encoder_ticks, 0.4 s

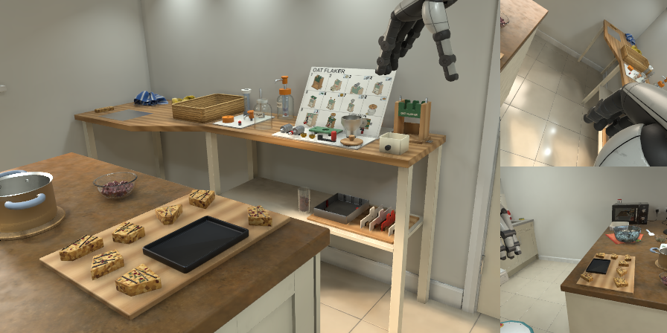R joints 0 -17 113 -15 55 -14, 538 22 294, 0 0 -100, 100 0 0, 136, tips 21 -15 175, 30 148 177, 6 149 178, -18 150 173, -40 147 146. Torso joints 530. Base. Camera -50 866 430, 77 -54 -32, -59 -81 -5
2048,1851,3338,1883,2671,1883,136,21,-15,175,30,148,177,6,149,178,-18,150,173,-40,147,146,530,0,0,2048

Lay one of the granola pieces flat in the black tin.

2048,1852,3339,1883,2670,1883,126,21,-15,175,25,148,177,6,104,166,-17,113,169,-39,130,151,530,0,0,2048
